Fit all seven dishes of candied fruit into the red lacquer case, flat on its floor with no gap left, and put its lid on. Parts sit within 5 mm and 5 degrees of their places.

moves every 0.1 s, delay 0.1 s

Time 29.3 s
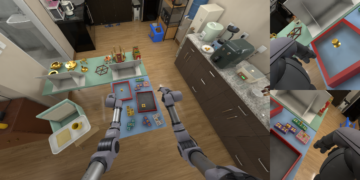C562 R561698341500600500477500597096t515488623i526605624m505606625r484606622l460602603e573654237 L447718338500600500523500403096t515512623i526395624m505394625r484394622l460398603e464642240

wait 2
Rr501490501l500498501
Rr504458494l505476507
Rr505436467l511447495
Rr504448447l512439467
Rr501476456l508460453
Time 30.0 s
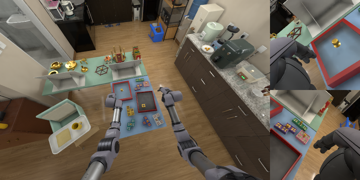C562 R561698340500600500477500597096t515488623i526605624m505606625r489551604l469562607e573654237 L447718338500600500523500403096t515512623i526395624m505394625r484394622l460398603e464642240

Rr500496478l502488465
Rr500499493l499501484
Rr500500495l500501494
R502501499499501500500t500503501i500497501m500496500l500500496 L496498500501499501500
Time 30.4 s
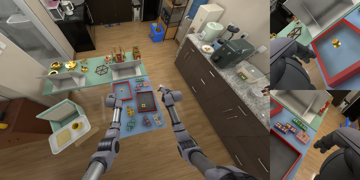C562 R561698340500600500477500597096t515488623i526605624m505606625r489539569l473538563e573654237 L447718338500600500523500403096t515512623i526395624m505394625r484394622l460398603e464642240

R506504497498504500500t500507501i499493501m500493500 L488494501502498501500
R513508493496508501500t500510501i499490501m500490500r500500499 L475488500505497503500
R520511490495513502500t500511501i499490500m500489500 L462480499508495504500
R525513488494516501500t500511500i499490500m500489500 L456475496509494506500
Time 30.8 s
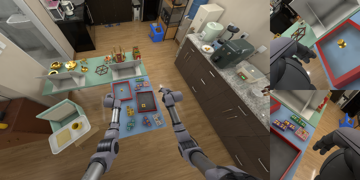C562 R565700338499600496485504599086t515496624i525596626m505598625r489540566l473537560e576654235 L440714338497600505526506404096t515512623i526395624m505394625r484394622l460398603e462645236

R528513487493517501500t500511500i499490500m500489500 L451469494510494507500
R529512487494518501500t500511500i499489500m500489500 L453466492511494507500
R530511486494518500500t500511500i499490500m500489500 L456463489511495507500
R529511486495518500500t500511500i499490500m500489500 L459461486511495508500
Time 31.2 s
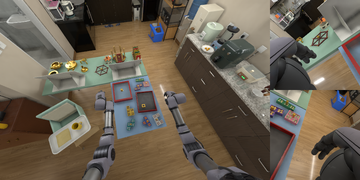C562 R577705333494599488511513599060t515509625i524584626m505584625r489540566l473537560e582653233 L420700336487597520533523409096t515512623i526395624m505394625r484394622l460398603e457650227

R530510487496519499500t500510500i499490500m500489500 L461459485510496508500
R530509487496519499500t500509500m500493500 L465457483510496508500
R530507488497518499500t500504500i499494500m500495500 L468455482511497508500
R531506488498518498500t500503500i500496500m500496500 L473454480511498508500
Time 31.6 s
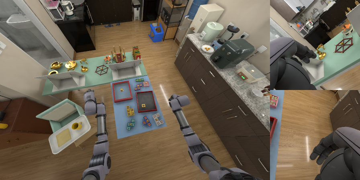C562 R589709327491598483537519591036t515521625i523573626m505572625r489540566l473537560e589652230 L403682330474591533535541416096t515512623i526395624m505394625r484394622l460398603e451654217

R531506487498519498500t500500499i500498500m500499500 L476452478510498509500
R531505487499519497500t500508499i500495499m500496499r500500499l500500499 L480450477510498509500
R532503487500519497500t500501500i500499500m500499500r500501500l500501500 L484449475511499509500
R532503487500519497500t500503500i500498500m500498500r500501500 L488449474510500508500
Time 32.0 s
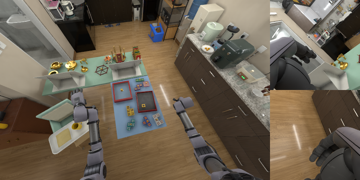C562 R602711322489598484561519577028t515525624i522568625m505569625r489540566l473537559e595650228 L393661321463581546531557424096t515512623i526395624m505394625r484394622l460398603e446656206

R533502488500519496500t500499500i500502500m500501500r500500501l500500501 L492448473510500508500
R532500489501519495500i500501500 L496449474510501508500
R532499488502519495500 L500448472510501509500
R532499487503518495500 L503450471510502508500
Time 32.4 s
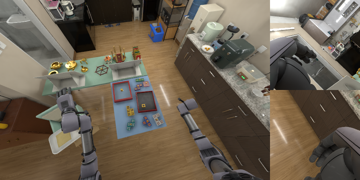C562 R616712316490599488581514557029t515525624i522569625m505569625r489540566l473538560e600647226 L390638310455568558522571433096t515512623i526395624m505394625r484394622l460398603e441657196

R533497488504518495500 L506449470510502508500
R532496488504517494500 L509451471510503508500
R531495490505516494500 L512454472509503507500
R525496492504514495500 L511463477507503506500
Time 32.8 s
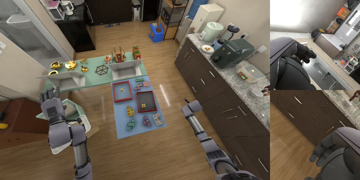C562 R630711312496600496594505535029t515525624i522569626m505569625r489540567l473538560e606644224 L393616298450553568511582444096t515512623i526395624m505394625r484394622l460398603e437656187

R517497494503509496500 L508475484505502504500
R509497498502505498500 L504487492503501502500
hold
L500499500
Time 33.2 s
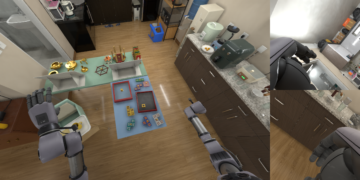C562 R637709310500600501597500523029t515525624i522569626m505569625r489540567l473538560e608643223 L396607292449546573506586449096t515512623i526395624m505394625r484394622l460398603e435656183

hold
hold
B500499502
B499496509
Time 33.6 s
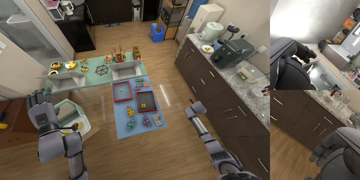C562 R637709310500600500597500523029t515525624i522569626m505569625r489540567l473538560e608643223 L396607292449546573506586449096t515512623i526395624m505394625r484394622l460398603e435656183

B497492518
B495488527
B494484536
B494480545
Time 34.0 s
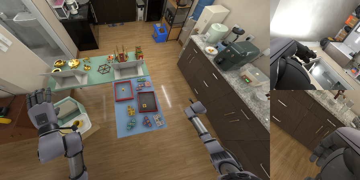C561 R637702314500600500597500525029t515525624i522569626m505569625r489540567l473538560e610635228 L396599290447546571507586449096t515512623i526395624m505394625r484394622l460398603e439648181

B493476553
B492473559
B491470566
B490467572
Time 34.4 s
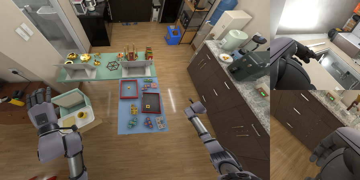C561 R635708314500600500596500528029t515525624i522569626m505569625r489540567l473538560e611642229 L395606285446546570508586449096t515512623i526395624m505394625r484394622l460398603e441655176

B490466575
B490464579
B490463581
B489462583
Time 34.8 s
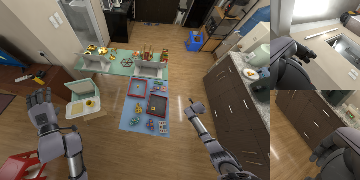C561 R634706319500600500596500528029t515525624i522569626m505569625r489540567l473538560e610639234 L394603288446546570508586449096t515512623i526395624m505394625r484394622l460398603e441652180

B489461586
B489462583
B490463583
B490464580
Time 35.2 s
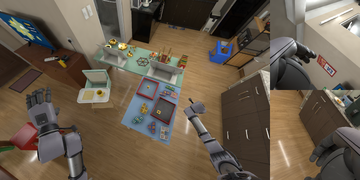C562 R637703319500600500596500529029t515525624i522569626m505569625r489540567l473538560e614637233 L398601285445546569509586450096t515512623i526395624m505394625r484394622l460398603e446650177

B490465577
B490467572
B491470566
B492473560
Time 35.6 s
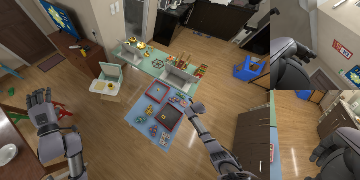C561 R637705320500600500595500530029t515525624i522569626m505569625r489540567l473538560e614638234 L398602285445546569509586450096t515512623i526395624m505394625r484394622l460398603e446651178

R500500500 B492476554
B493480546
B494483539
B496487529
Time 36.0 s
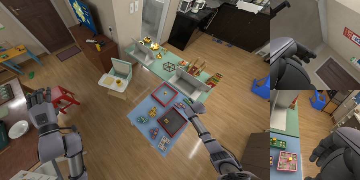C561 R637709316500600500597500526029t515525624i522569626m505569625r489540567l473538560e611643230 L397606291447546571507586449096t515512623i526395624m505394625r484394622l460398603e440656183

B497491520
B499495511
hold
hold
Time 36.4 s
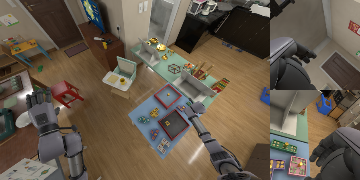C561 R638703311500600500597500523029t515525624i522569626m505569625r489540567l473538560e609637225 L397601294449546573505586449096t515512623i526395624m505394625r484394622l460398603e436650185

hold
hold
hold
hold
R500504500e500504500 L500504500e500504500
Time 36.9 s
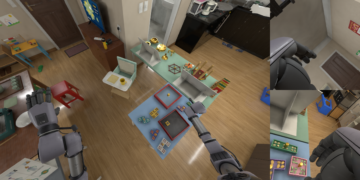C561 R638703311500600500597500523029t515525624i522569626m505569625r489540567l473538560e609637224 L397600294449546573505586449096t515512623i526395624m505394625r484394622l460398603e436650185

R500512500e500512500 L500512500e500512500
R500520500e500520500 L500520500e500519499
R500525500e498523501 L500525500e500522497
R500526500e497524501 L500526500e500521496
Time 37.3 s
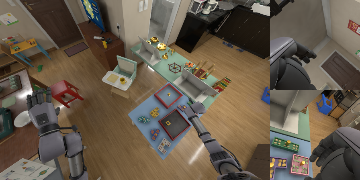C561 R639710311500600500597500523029t515525624i522569626m505569625r489540567l473538560e610643224 L399607292449546572506586449096t515512623i526395624m505394625r484394622l460398603e439655183

R500525500e498523501 L500525500e499521497
R500522500e499522500 L500523500e499521498
R500519500e501520500 L500520500e499521501
R500521500e500521500 L500521500e500522500
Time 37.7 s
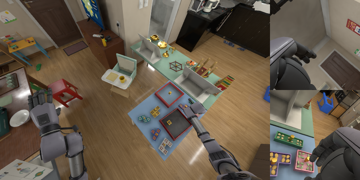C561 R640710313500600500597500523029t515525624i522569626m505569625r489540567l473538560e610642226 L399607295449546573505586449096t515512623i526395624m505394625r484394622l460398603e439654185

R500521500e500521500 L500521500e500521500
R500517500e502520499 L500518500e499521503
R500509500e505514499 L500510500e499517506
hold
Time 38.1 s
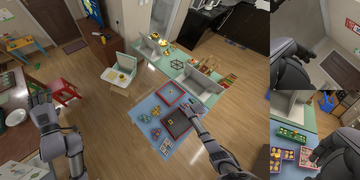C562 R640708309500600500597500523029t515525624i522569626m505569625r489540567l473538560e611641223 L399605291449546573506586449096t515512623i526395624m505394625r484394622l460398603e438654183

hold
hold
hold
R501501500
R507503500500499500500
